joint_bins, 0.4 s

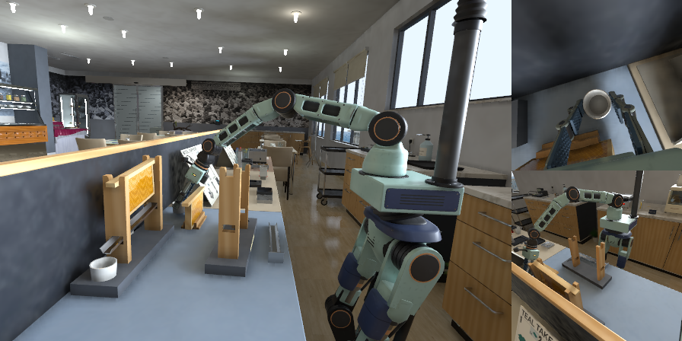R joints 29 73 14 55 -3 25 -23, 773 -251 57, 49 -2 -87, -3 -100 0, 57. Torso joints 430. Base. Camera 427 911 408, 2 -99 -17, -100 -3 4

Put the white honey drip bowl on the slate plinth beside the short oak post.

154 98 159 152 124 152 81 87 128 128 128 128
